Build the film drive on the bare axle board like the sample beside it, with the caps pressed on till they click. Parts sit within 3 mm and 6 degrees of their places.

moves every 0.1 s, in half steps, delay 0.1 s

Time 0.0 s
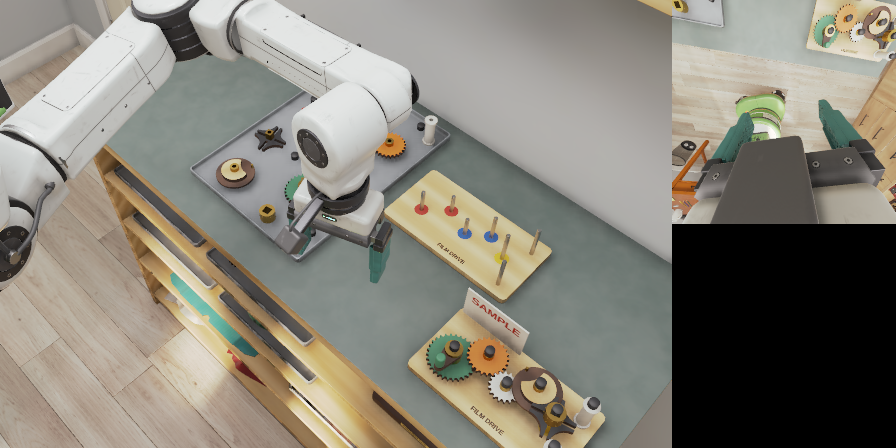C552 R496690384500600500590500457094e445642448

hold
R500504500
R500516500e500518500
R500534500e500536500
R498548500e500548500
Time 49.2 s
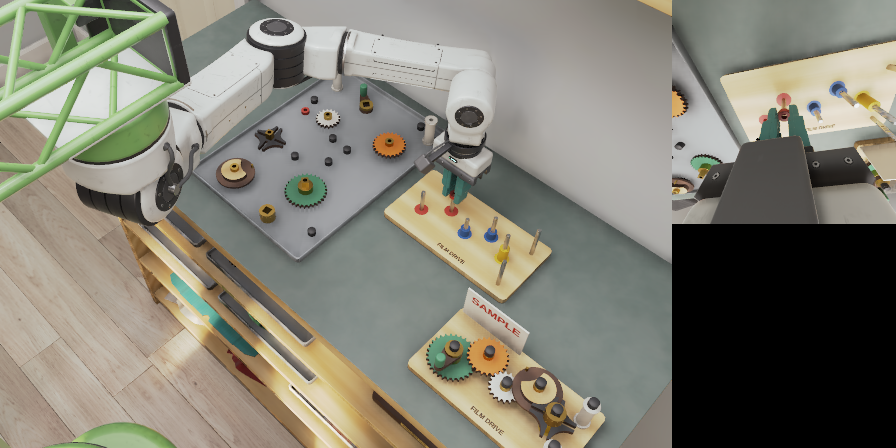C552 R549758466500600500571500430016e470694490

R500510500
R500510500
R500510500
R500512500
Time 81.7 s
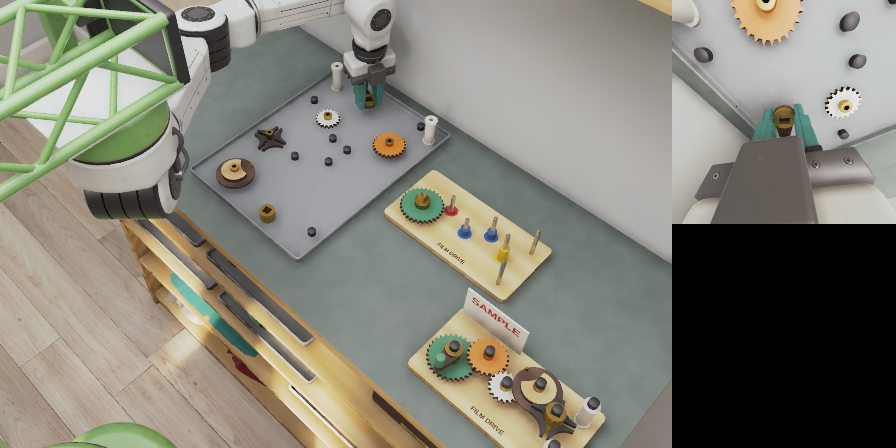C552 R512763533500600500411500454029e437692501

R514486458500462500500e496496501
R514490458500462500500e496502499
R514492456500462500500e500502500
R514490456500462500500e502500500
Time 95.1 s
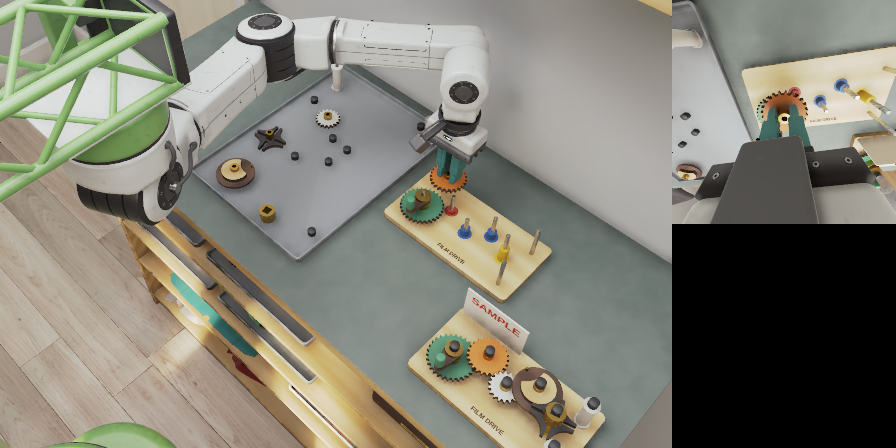C552 R548748468500600500574500433016e470692491

R505510493
hold
hold
hold
hold
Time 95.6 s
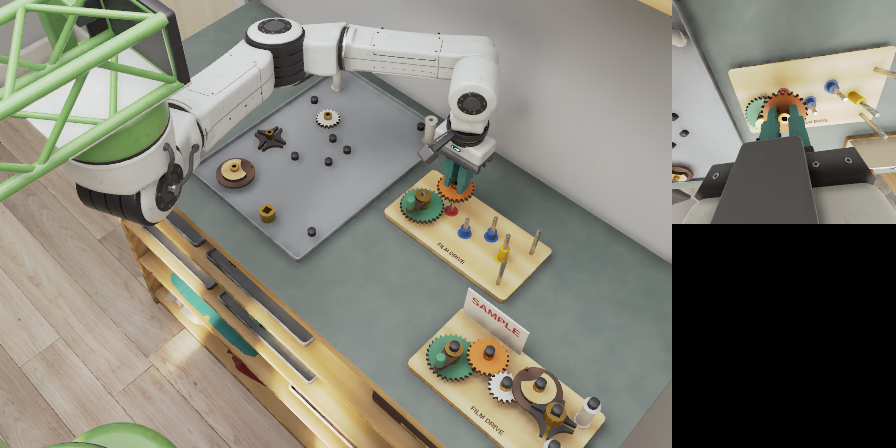C552 R549750466500600500575500433016e470693491

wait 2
R500500498
R498506498
R498510500500498500500
R498510502
R500510500
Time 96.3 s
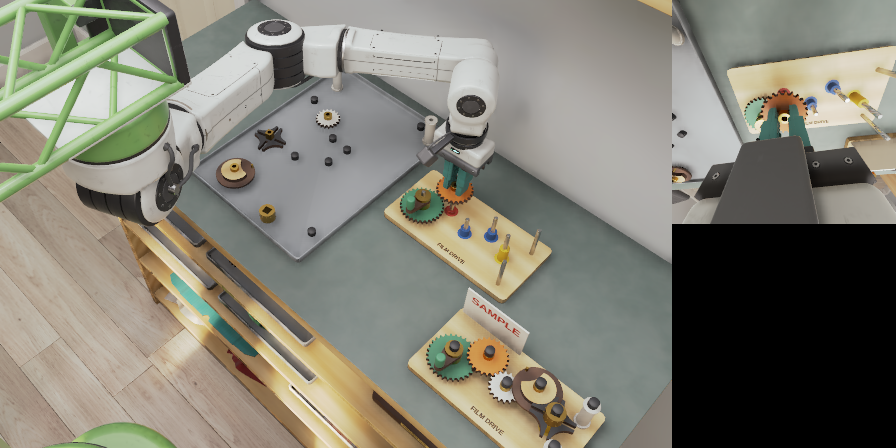C552 R549752466500600500575500434016e470694490

R500512500
R500512500
R500510500
R500510500
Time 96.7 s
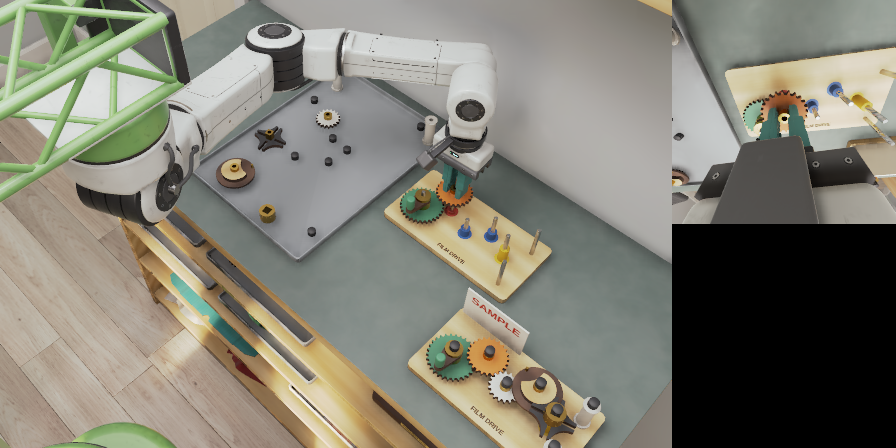C552 R549754466500600500575500434016e470696490

R500512500
R500512500
R500512498
R498510498
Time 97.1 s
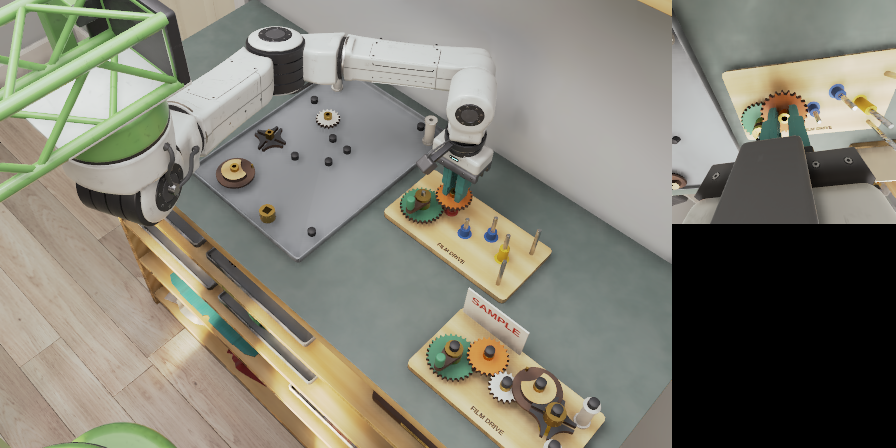C552 R549757466500600500575500434016e470697490

R498510500
R500510500
R500510500
R500506500
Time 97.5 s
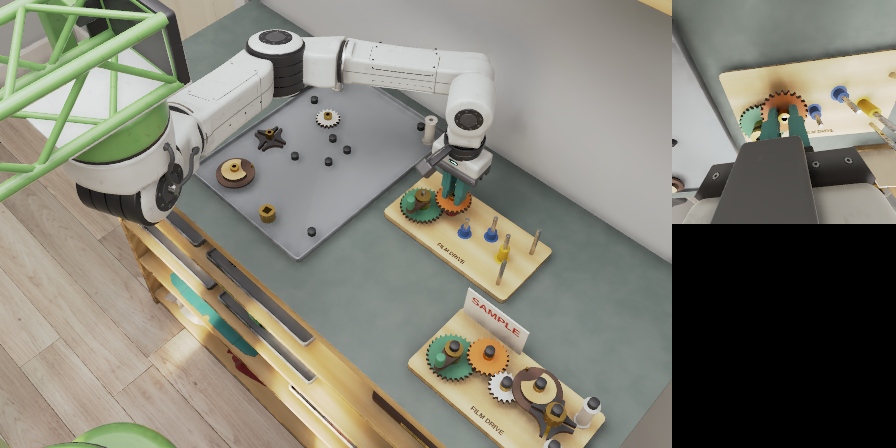C552 R549759466500600500575500434016e470698489

R500502500
R500502500
R500504500
R500504500
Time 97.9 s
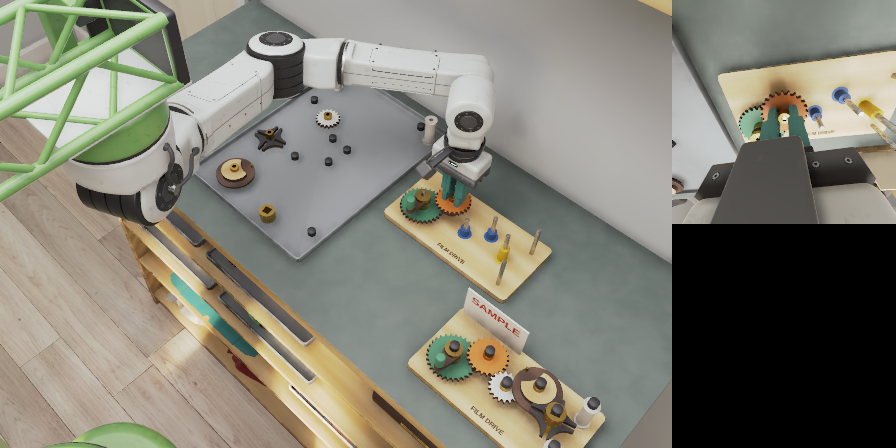C552 R549760466500600500575500434016e470699489

R500504500
R500504500
R500508500
R500500500
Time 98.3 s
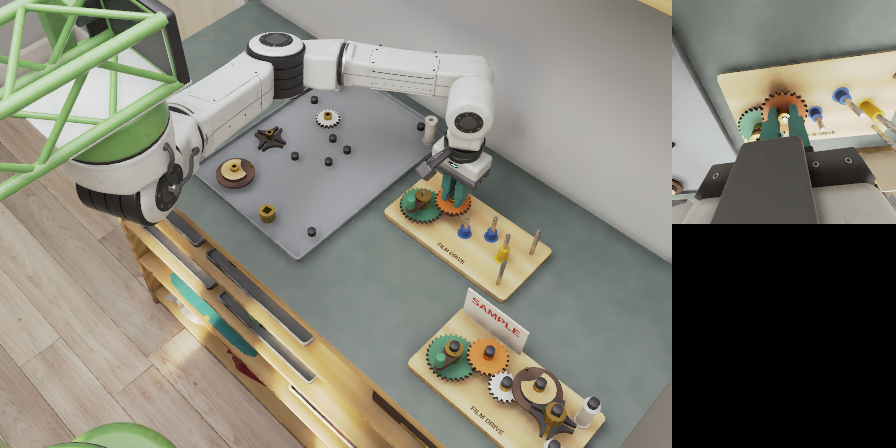C552 R549760466500600500575500434016e470699489

hold
hold
hold
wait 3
R498496500
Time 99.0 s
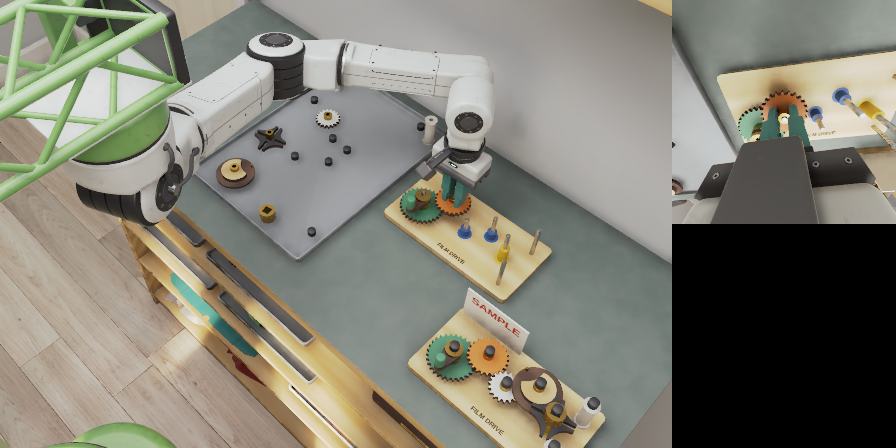C552 R549760466500600500575500434016e470699489

R498494500
R498494500500510500500
R500496498500524500500
R500498498500534500500
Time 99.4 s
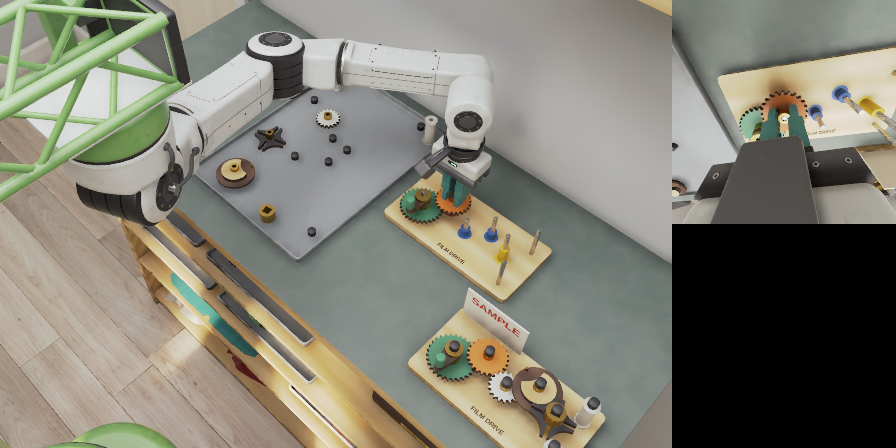C552 R549760466500600500570500428016e470699489

R500498500500536500500
R500500500500536500500
R500500500500534500500
R500500500500524500500
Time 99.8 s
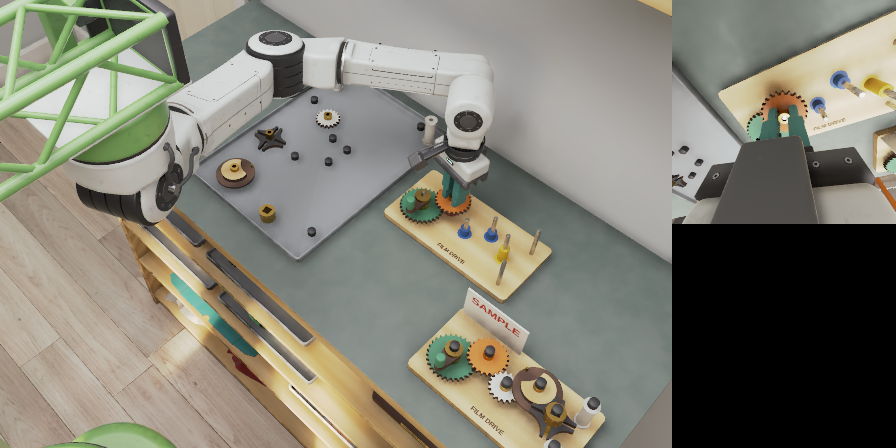C552 R549760466500600500549500413016e470698490

R500502500500512500500
hold
R498504498
R498504500
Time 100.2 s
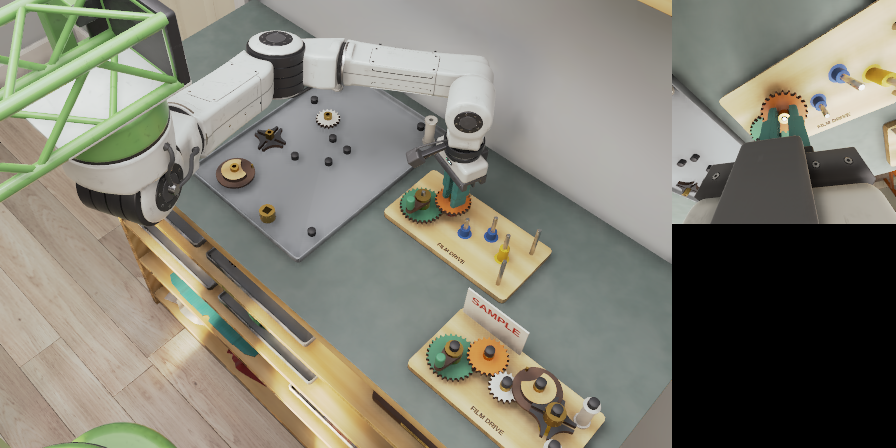C552 R549760466500600500544500410016e470699489

R500504500
R500508500e502496500
R500514500
R500498500
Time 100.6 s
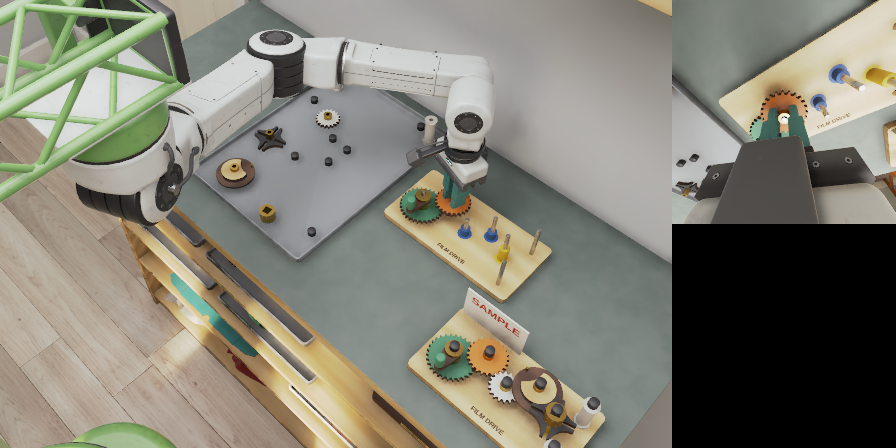C552 R549761466500600500545500411016e470698489

hold
hold
hold
hold
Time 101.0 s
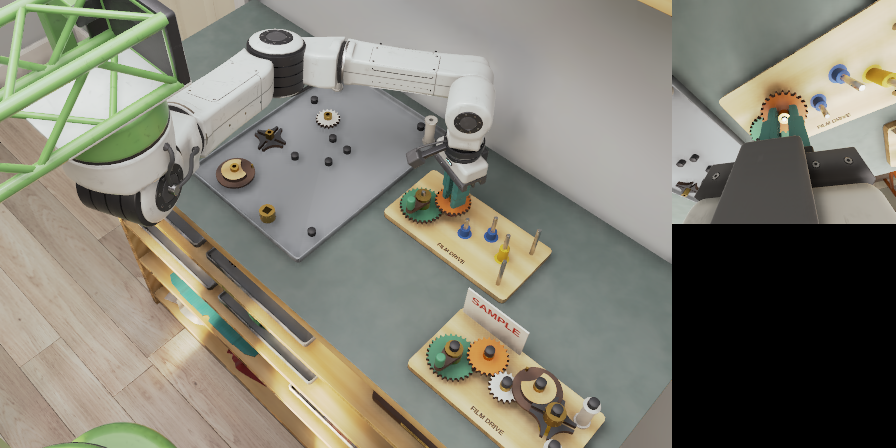C552 R549760466500600500545500411016e470698490

hold
R498498500
R498496500
R498494500500498500500
R498494500500492502500
R500498500500490502500
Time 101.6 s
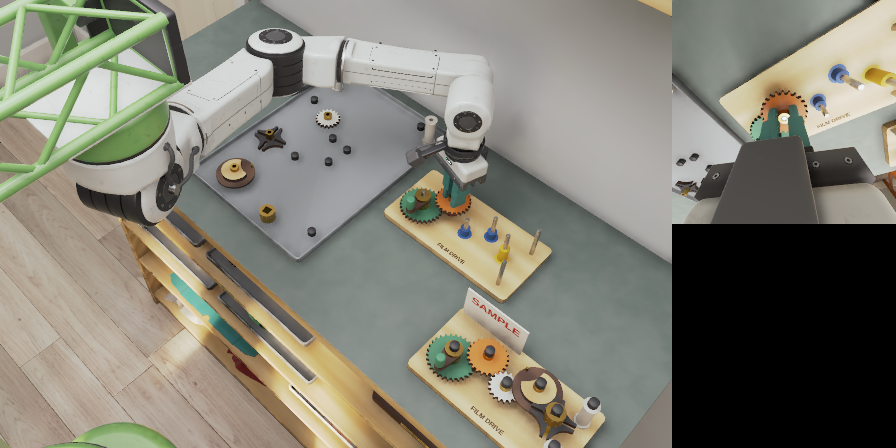C552 R549760466500600500547500412016e470698490

R500502500500492500500
R500504500
R498504500
R498504500
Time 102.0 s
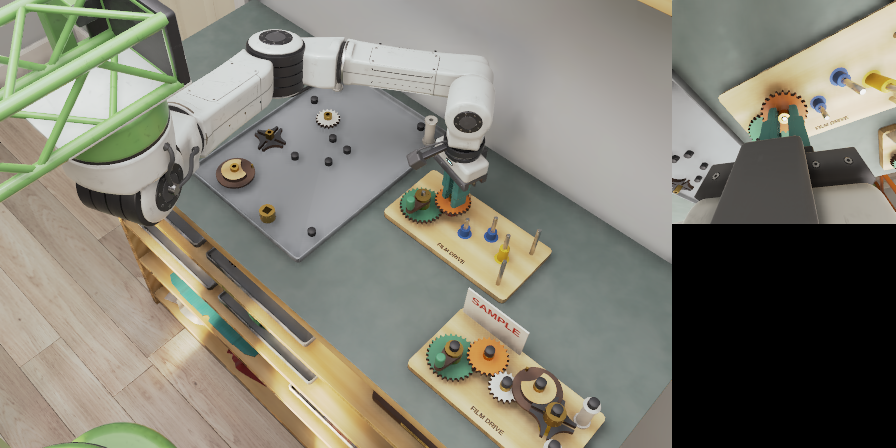C552 R549760466500600500550500413016e470698490

R500504500
R500508500
R500500500
hold
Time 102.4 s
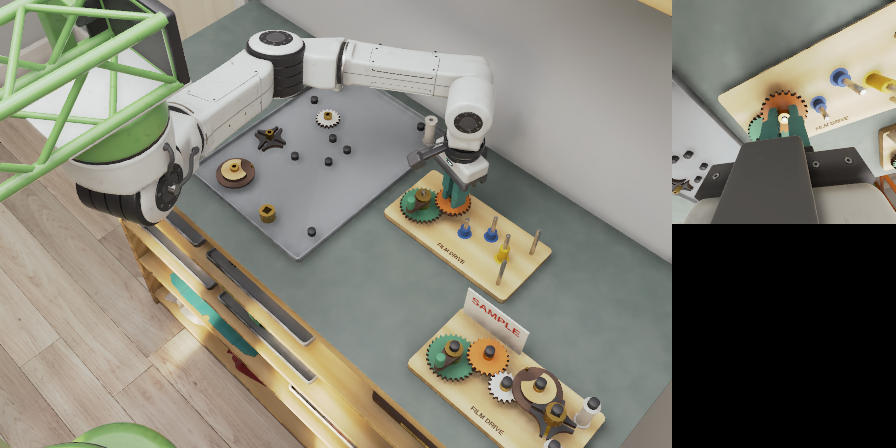C552 R549760466500600500550500413016e470698489

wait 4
R498498500
R498496500
R498494500500498500500
R500494500500486502500
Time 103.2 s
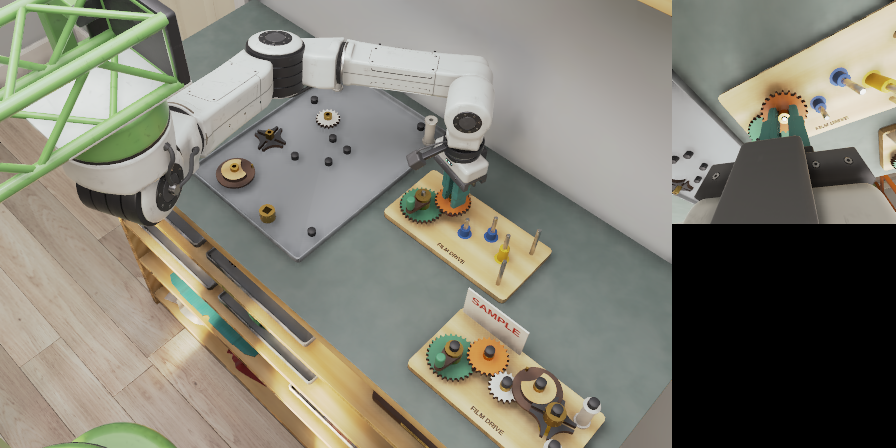C552 R549760466501600500550500414016e469698490

R500496500500472502500
R498498498500466500500
R498498500500466500500
R498500500500478500500
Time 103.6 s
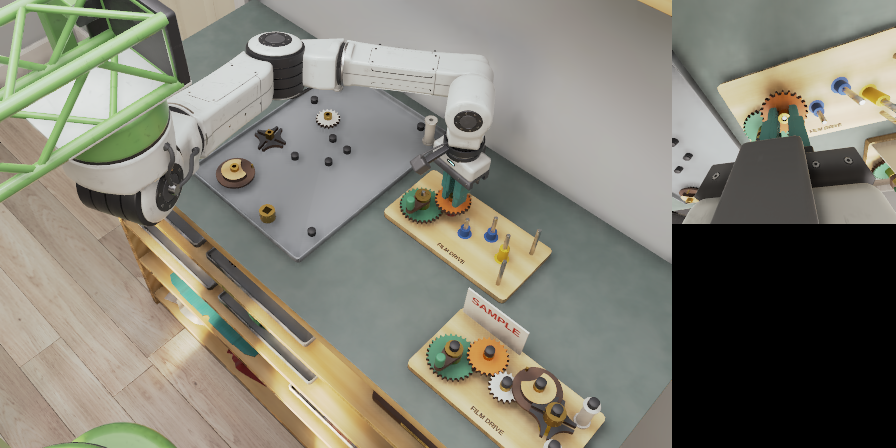C552 R549760466501600500568500426016e469700489

R498502500
R500504500
R500506500
R500506498
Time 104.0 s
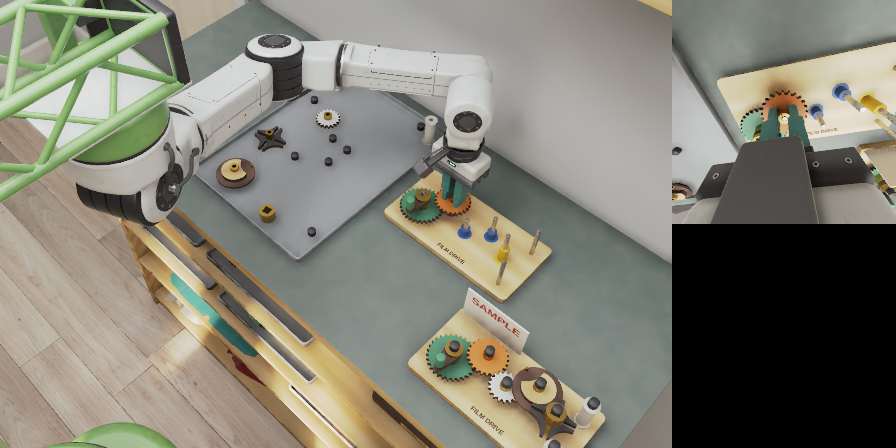C552 R549761466500600500570500429016e469700489

R498504498
R498506500
R498510500
hold
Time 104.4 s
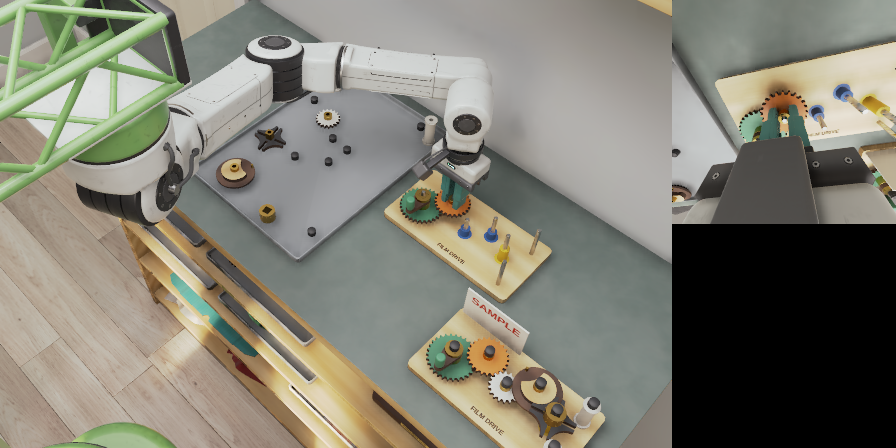C552 R549762466501600500570500429016e469701489

hold
hold
R500502500500500502513
hold
hold
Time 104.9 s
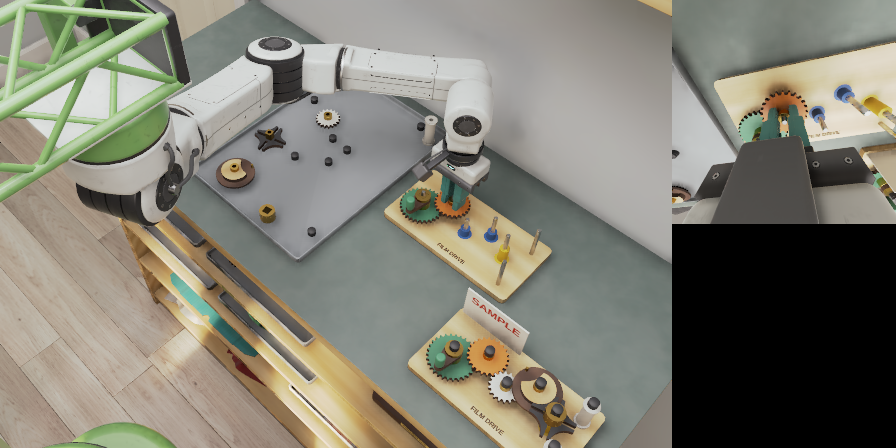C552 R549762466500600500570500429016e470701489

hold
hold
hold
R500494498
R500480498e497484506
